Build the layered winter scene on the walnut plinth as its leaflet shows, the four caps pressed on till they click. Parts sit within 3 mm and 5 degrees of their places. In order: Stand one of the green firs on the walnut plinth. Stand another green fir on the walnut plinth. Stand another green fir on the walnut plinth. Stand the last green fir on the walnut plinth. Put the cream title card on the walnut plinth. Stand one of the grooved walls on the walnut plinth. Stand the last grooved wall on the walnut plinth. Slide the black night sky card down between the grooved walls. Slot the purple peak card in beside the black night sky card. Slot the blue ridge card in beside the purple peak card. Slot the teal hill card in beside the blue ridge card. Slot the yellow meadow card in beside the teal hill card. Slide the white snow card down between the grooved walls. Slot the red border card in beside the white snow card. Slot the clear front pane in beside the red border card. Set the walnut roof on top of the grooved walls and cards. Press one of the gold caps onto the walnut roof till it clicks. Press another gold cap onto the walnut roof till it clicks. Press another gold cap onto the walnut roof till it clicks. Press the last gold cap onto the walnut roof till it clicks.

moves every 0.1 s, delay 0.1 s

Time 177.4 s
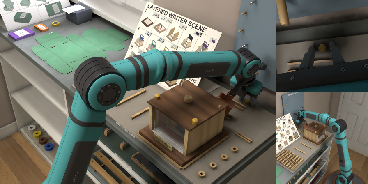C536 R605715532526593527572500430038

hold
hold
R499497500
R499491500
R499482499
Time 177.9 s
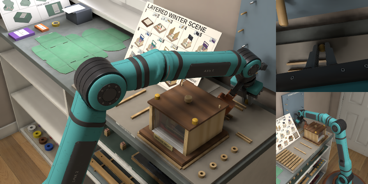C536 R605715532526593527572500430017

R498467499
R498453498
R496440496500499500500
R494434493500498500500
R491431488500496500500
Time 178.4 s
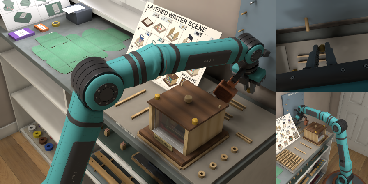C536 R604695531526593527572500431017

R486432483501494500500
R479439475501491500500
R472449466500487500500
R465465457500484500500
R459481450500482500500
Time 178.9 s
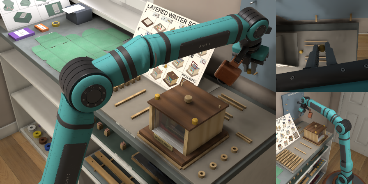C536 R595671520522593531582500443017

R456494446500481500500
R454500445500480500500
R454503445499479500500
R454504445499479500500
R455504447499480501500
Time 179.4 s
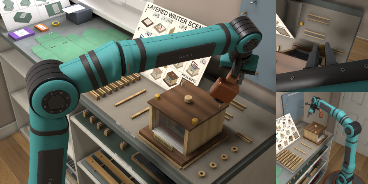C536 R576670497512592536595500470016

R458504450500482501500
R464505458499485501500
R472506467499488500500
R483509479499492500500
R491510489
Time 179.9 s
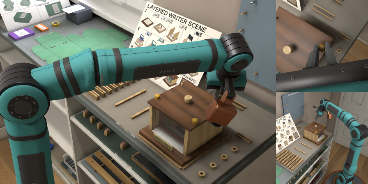C536 R562673480504592538600500491016

R497508496
hold
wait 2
R499499501
R501500503
R503500504
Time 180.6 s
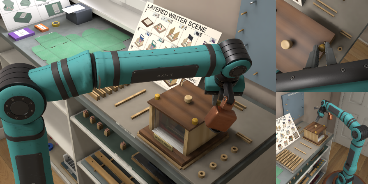C536 R561675479503593538600500492016

R504501504
R504502504
R503502504
R502503503
R500504501
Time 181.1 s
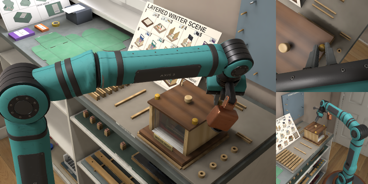C536 R563676481503593537600500492016

R499505500
R499504500
R499502500
hold
hold
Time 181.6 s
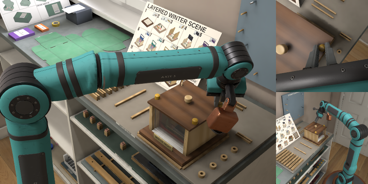C536 R563678481503593538600500492016

hold
R499501500
R499503500
R499505500
R499505500
R499505500
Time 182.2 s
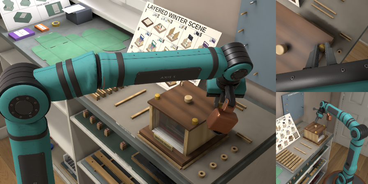C536 R563679481503592538600500492016

hold
R499502500
R499500500
hold
hold
R499499500
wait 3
R499499500500500500511
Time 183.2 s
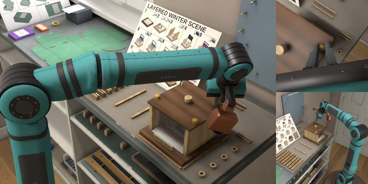C536 R563679481503593538600500492016

hold
hold
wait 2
R499493499
R499487500
R503480504500498501500
